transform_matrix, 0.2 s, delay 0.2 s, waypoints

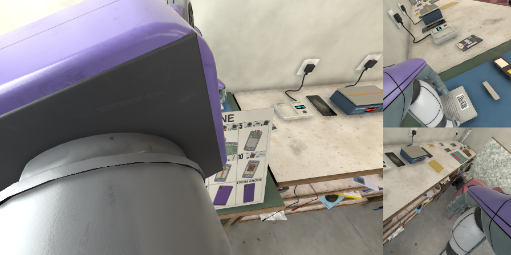R 355 -11 1254, 0 0 -100, 100 0 0, 96, tips 15 -12 123, 21 106 124, 4 106 125, -13 107 122. L 382 580 891, -3 -20 -98, -98 20 -1, 24, tips 15 -19 124, 16 -74 125, 6 -44 73, -10 -40 66. Base. Head 70 50. Camera 75 73 1385, 22 61 -76, 94 -34 0
right matrix: -0.001 1.000 -0.001 0.355 1.000 0.001 0.002 -0.011 0.002 -0.001 -1.000 1.254; gripper: 0.096; thumb: 0.015 -0.012 0.123; index: 0.021 0.106 0.124; middle: 0.004 0.106 0.125; ring: -0.013 0.107 0.122
left matrix: -0.199 -0.979 -0.034 0.382 -0.958 0.201 -0.203 0.580 0.206 -0.008 -0.978 0.891; gripper: 0.024; thumb: 0.015 -0.019 0.124; index: 0.016 -0.074 0.125; middle: 0.006 -0.044 0.073; ring: -0.010 -0.040 0.066
base: 0.000 0.000 0.000
head: 1.226 0.867

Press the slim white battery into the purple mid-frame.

right matrix: 0.001 1.000 0.000 0.355 1.000 -0.001 0.000 -0.011 0.000 0.000 -1.000 1.253
left matrix: -0.205 -0.978 -0.045 0.382 -0.957 0.210 -0.200 0.580 0.205 0.002 -0.979 0.891; gripper: 0.023; thumb: 0.015 -0.022 0.124; index: 0.015 -0.071 0.126; middle: 0.006 -0.043 0.074
